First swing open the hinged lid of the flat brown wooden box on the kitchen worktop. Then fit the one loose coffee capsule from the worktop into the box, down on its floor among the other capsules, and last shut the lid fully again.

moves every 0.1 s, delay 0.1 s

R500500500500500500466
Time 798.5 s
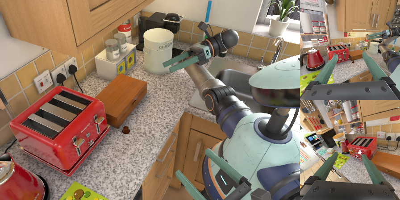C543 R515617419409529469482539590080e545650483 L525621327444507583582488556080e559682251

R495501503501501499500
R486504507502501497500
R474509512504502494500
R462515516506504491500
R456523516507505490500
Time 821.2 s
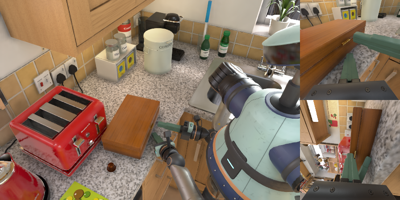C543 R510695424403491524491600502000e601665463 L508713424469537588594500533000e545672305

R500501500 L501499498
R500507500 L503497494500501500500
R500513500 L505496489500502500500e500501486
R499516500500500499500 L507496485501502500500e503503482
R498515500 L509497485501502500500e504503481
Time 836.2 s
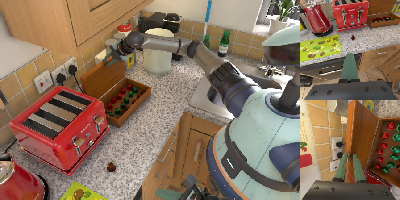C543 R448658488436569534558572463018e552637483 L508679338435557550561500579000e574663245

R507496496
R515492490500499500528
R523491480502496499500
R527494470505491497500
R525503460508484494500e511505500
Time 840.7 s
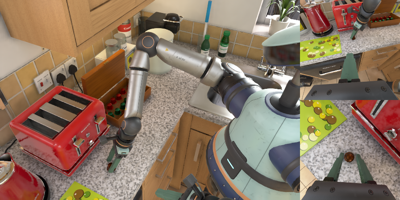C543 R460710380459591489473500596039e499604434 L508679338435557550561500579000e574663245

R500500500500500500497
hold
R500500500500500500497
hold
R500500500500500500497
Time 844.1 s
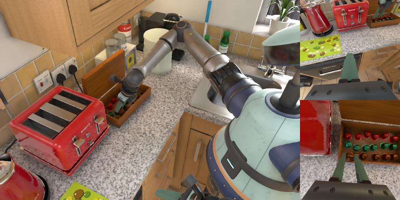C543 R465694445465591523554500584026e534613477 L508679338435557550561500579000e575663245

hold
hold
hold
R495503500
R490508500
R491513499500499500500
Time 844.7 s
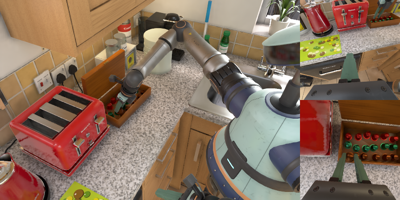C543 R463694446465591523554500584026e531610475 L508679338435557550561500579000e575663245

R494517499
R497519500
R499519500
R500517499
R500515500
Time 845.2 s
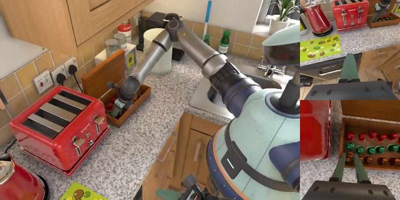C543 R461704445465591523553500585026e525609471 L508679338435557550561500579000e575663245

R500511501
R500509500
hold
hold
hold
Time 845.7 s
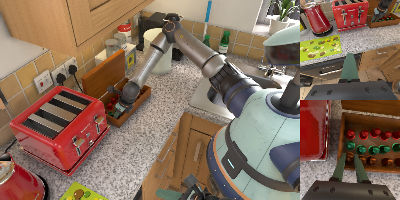C543 R461708445464590523553500585026e523610470 L508679338435557550561500579000e575663245

R500503500499499500506
R500502501
hold
hold
hold
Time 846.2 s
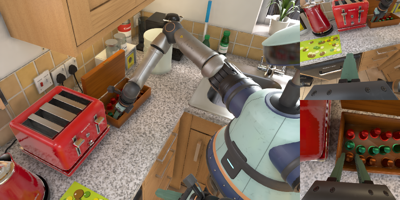C543 R461708446464591522552500585032e524610471 L508679338435557550561500579000e575663245

hold
hold
R500492500
R501483500
R501474501
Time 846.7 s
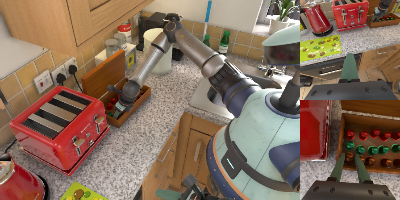C543 R461705446464591522552500585032e526610472 L508679338435557550561500579000e575663245

R500467501500501500496e517501511
R500461501498506502500e521508514
R500458503495511505500
R499462505493515509500
R498469507492518511500e520559511
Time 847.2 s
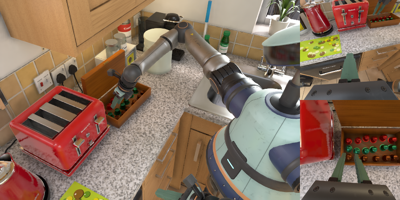C543 R461684447460589521563511577028e538619480 L508679338435557550561500579000e575663245

R498471512490521512500e518564504
R498472521489523512500e516551499
R498474526489524513500
R498476530489525514500
R497478531490524513500
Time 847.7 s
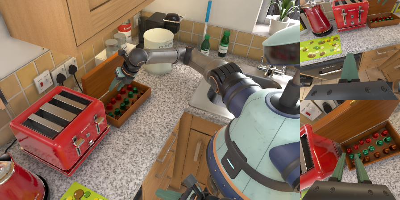C543 R460669458448583522583541539028e547647480 L508679338435557550561500579000e575663245

R497479531489524513500
R497479531489524514500
R497478532489525514500
R494479531490524513500
R488481529490523513500
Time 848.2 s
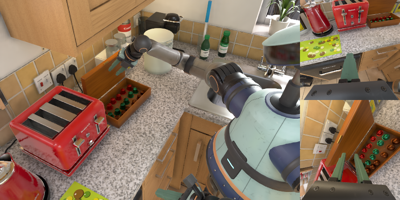C543 R458658476441574531576564490028e548654477 L508679338435557550561500579000e575663245

R484484524490521512500
R483488518492518510500
R487493511495512507500
hold
hold
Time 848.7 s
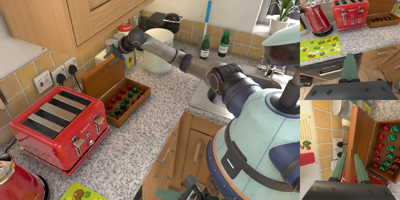C543 R451653484439570538559572462028e544651477 L508679338435557550561500579000e575663245

hold
R500500500
R499501500
R496506502
R493510504500500500497
R493511504
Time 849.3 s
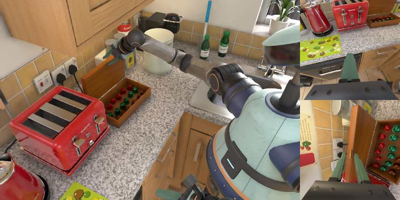C543 R450655485439570538559572463028e544652477 L508679338435557550561500579000e575663245

R494510504
R496506503500500500497
R498503501
R501501499500500500497
R505500497
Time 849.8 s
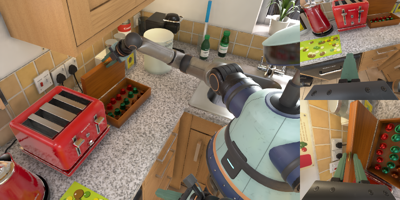C543 R448658486439570538559572463019e544652477 L508679338435557550561500579000e575663245

R510500494
R515500490500500500497
R519502487
R522504486500500500497
R525508484
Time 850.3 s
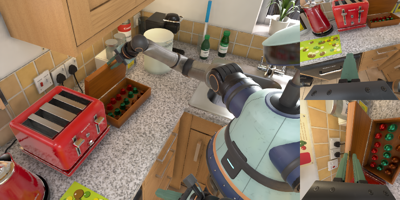C543 R457658481439570538559572463013e548658475 L508679338435557550561500579000e575663245

R526511484500500500497
R527514483501500501500
R526517483502500502497
R525520484503500505500
R522522485505499508500
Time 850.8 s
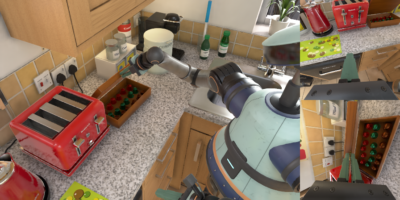C543 R471667472436566541555576465005e561671469 L508679338435557550561500579000e575663245

R520525486506499510497
R519528487506500510500
R516528488506500510500
R514528490506499510508
R512529491505499509500
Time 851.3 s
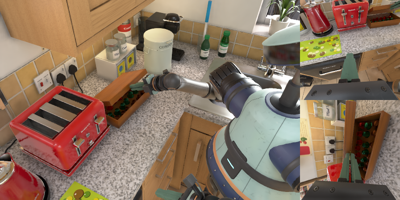C543 R481681466425547547539589475004e589680455 L508679338435557550561500579000e575663245

R510528493505500508500
R507525495505500508500
R505523496505500507500
R504520497504500506500
R502516498503500505500
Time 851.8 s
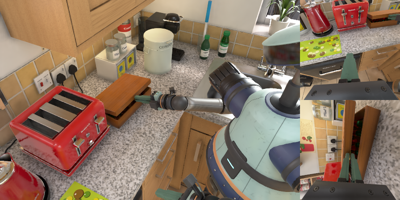C543 R485694463420531551526595484005e604683437 L508679338435557550561500579000e575663245

R501512499502500503500
R500507500
R500504500500500500500
hold
R500501500500500500508
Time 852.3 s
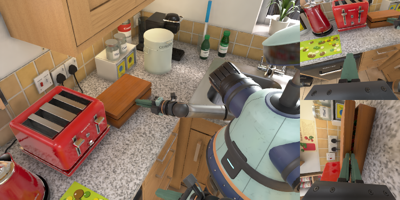C543 R485697463419527551523596486005e605684432 L508679338435557550561500579000e575663245

hold
hold
hold
R500500500500500500510
R500500500500500500508
hold
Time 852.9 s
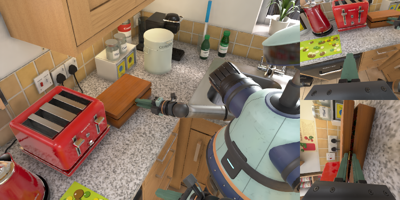C543 R486697463419527551523596486013e605684432 L508679338435557550561500579000e575663245

hold
R501499499
R507497496
R512493493500500500487
R509482494
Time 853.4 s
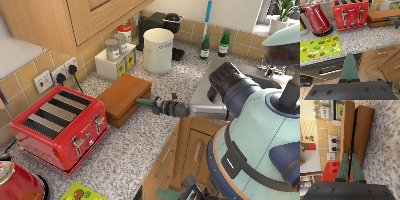C543 R488696461419527551523596486004e608683430 L508679338435557550561500579000e575663245

R502474499499500498500
R493476506494498493500
R486483510490496488500
R481493512487494484500
R481501511486494483500
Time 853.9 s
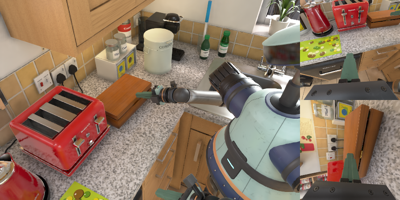C543 R484685464422546542538589475000e598677454 L508679338435557550561500579000e575663245

R486509507486494483500
R492513504488495485500
R497509501493497492500
R499503499497499497500
R500501499
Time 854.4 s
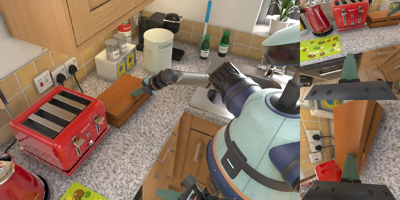C543 R479689466431567527557574465000e587670467 L508679338435557550561500579000e575663245

R500501500
R500502500
R500506500
R500510500
R500514500
R500517500499500499500
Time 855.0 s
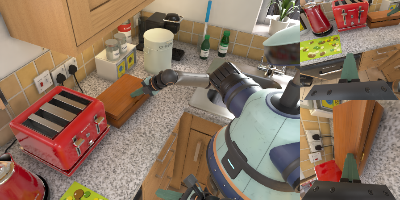C543 R479690466430565528556575465000e588670466 L508679338435557550561500579000e575663245

R500521501
R500524501
hold
hold
R500523501
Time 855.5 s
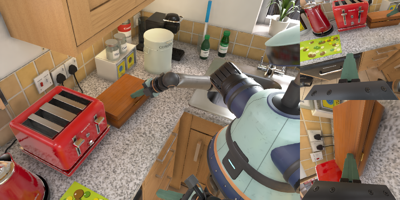C543 R480691466428563529553577466000e589671464 L509679338435557550561500579000e575663245

R500526501
R499528501
R499528501
R499527501
hold
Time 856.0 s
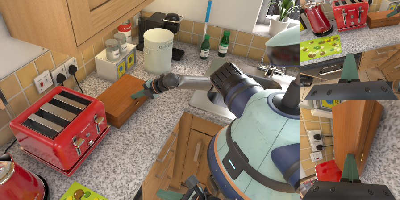C543 R480692466427562529553578466000e590672464 L509679338435557550561500579000e575663245

hold
R499516501 L497501502499499499540
R499507501 L497501502499499499540
R500496501 L497500502500500500540
R502483500498499497540 L499499501500500500540
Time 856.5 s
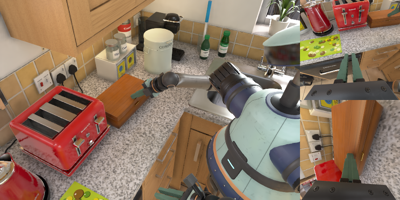C543 R480691466430566528556575465000e588671466 L508679338435557550561500580019e574664245

R508467498499494499540 L500500500500500500540
R515457495500489500540 L501500500500500500540
R520458493500486500540 L500501499500500500533
R522461493500486500540e512499495
R519471495500489500540e506507492
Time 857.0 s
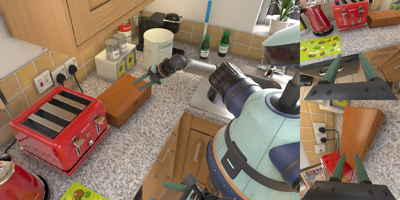C543 R488670464426566514563574476036e593665468 L508679338435557550561500580064e574663245

R513480496500493500534
R506490498500496500500 L500500500
hold
hold
hold
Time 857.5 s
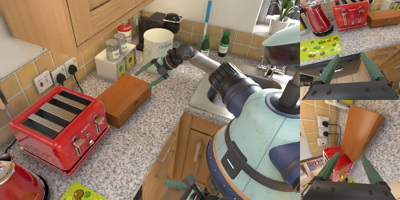C543 R492665463426566508564574481070e594665467 L508679338435557550561500580070e574663245

hold
hold
hold
hold
hold
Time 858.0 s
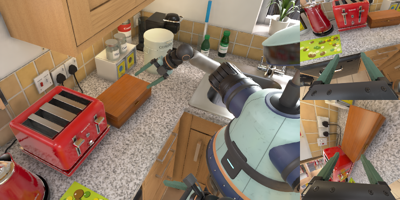C543 R492665463426566508564574480070e594665467 L508679338435557550561500580070e574663245

hold
hold
hold
hold
hold
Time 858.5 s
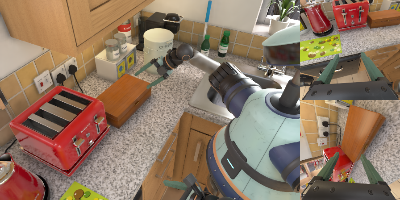C543 R492665463426566508564574480070e594665467 L508679338435557550561500580070e574663245

done
